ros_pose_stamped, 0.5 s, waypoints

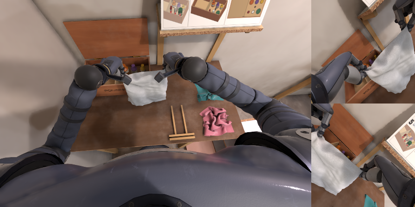R 479 -96 308, 21 5 -98, 95 23 21, 0, tips 16 45 125, 25 50 126, 6 50 125, -10 42 56, -22 41 51. L 481 112 307, 21 -5 -98, -95 25 -21, 0, tips 15 -39 122, 24 -46 124, 6 -43 124, -10 -43 56, -22 -42 51. Base. Head -6 66. Camera 110 -6 781, 41 -4 -91, -10 -100 0
right_pose: {position: {x: 0.4795, y: -0.0961, z: 0.3080}, orientation: {x: 0.614, y: 0.782, z: 0.082, w: 0.067}}
right_gripper: {position: 0.0000}
right_thumb: {thumb_x: 0.0157, thumb_y: 0.0452, thumb_z: 0.1250}
right_index: {index_x: 0.0248, index_y: 0.0502, index_z: 0.1257}
right_middle: {middle_x: 0.0057, middle_y: 0.0503, middle_z: 0.1249}
right_ring: {ring_x: -0.0099, ring_y: 0.0425, ring_z: 0.0558}
right_little: {little_x: -0.0218, little_y: 0.0415, little_z: 0.0509}
left_pose: {position: {x: 0.4814, y: 0.1121, z: 0.3070}, orientation: {x: -0.608, y: 0.787, z: -0.085, w: 0.065}}
left_gripper: {position: 0.0000}
left_thumb: {thumb_x: 0.0148, thumb_y: -0.0387, thumb_z: 0.1220}
left_index: {index_x: 0.0238, index_y: -0.0463, index_z: 0.1244}
left_middle: {middle_x: 0.0057, middle_y: -0.0433, middle_z: 0.1238}
left_ring: {ring_x: -0.0100, ring_y: -0.0426, ring_z: 0.0561}
left_little: {little_x: -0.0217, little_y: -0.0416, little_z: 0.0512}
base: {forward: 0.0000, left: 0.0000, turn_left: 0.000}
head: {pan: -0.100, tilt: 1.149}

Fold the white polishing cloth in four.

right_pose: {position: {x: 0.4794, y: -0.0960, z: 0.3080}, orientation: {x: 0.614, y: 0.782, z: 0.082, w: 0.067}}
right_thumb: {thumb_x: 0.0222, thumb_y: 0.0928, thumb_z: 0.0940}
right_index: {index_x: 0.0161, index_y: 0.0262, index_z: 0.1130}
right_middle: {middle_x: 0.0038, middle_y: 0.0287, middle_z: 0.1099}
right_ring: {ring_x: -0.0100, ring_y: 0.0427, ring_z: 0.0556}
right_little: {little_x: -0.0213, little_y: 0.0413, little_z: 0.0511}
left_pose: {position: {x: 0.4811, y: 0.1121, z: 0.3072}, orientation: {x: -0.609, y: 0.786, z: -0.085, w: 0.065}}
left_thumb: {thumb_x: 0.0210, thumb_y: -0.0750, thumb_z: 0.1003}
left_index: {index_x: 0.0156, index_y: -0.0257, index_z: 0.1127}
left_middle: {middle_x: 0.0030, middle_y: -0.0260, middle_z: 0.1106}
left_ring: {ring_x: -0.0101, ring_y: -0.0429, ring_z: 0.0559}
left_little: {little_x: -0.0211, little_y: -0.0408, little_z: 0.0515}
base: {forward: 0.0001, left: 0.0000, turn_left: 0.000}
